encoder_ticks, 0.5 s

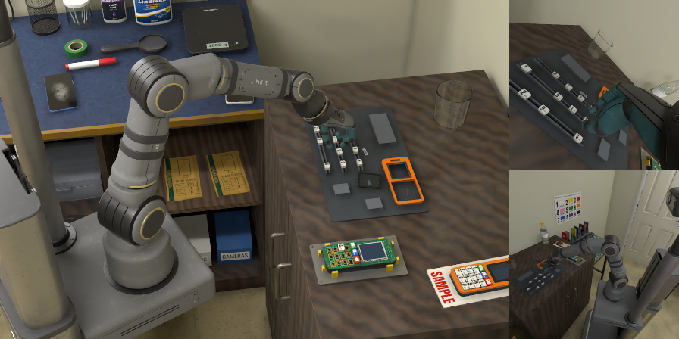R joints -21 14 -19 107 -19 29 43, 539 4 61, -1 6 -100, 91 -41 -3, 8, tips 12 25 104, 13 53 105, 5 37 62. Torso joints 491. Base. Camera -300 -1044 1305, 37 61 -70, 85 -53 -1
1808,2207,1828,3262,1834,2373,2539,8,12,25,104,13,53,105,5,37,62,491,0,0,2048

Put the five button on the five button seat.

1788,2300,1847,3215,1869,2285,2602,8,12,25,104,13,54,105,5,37,62,491,0,0,2048
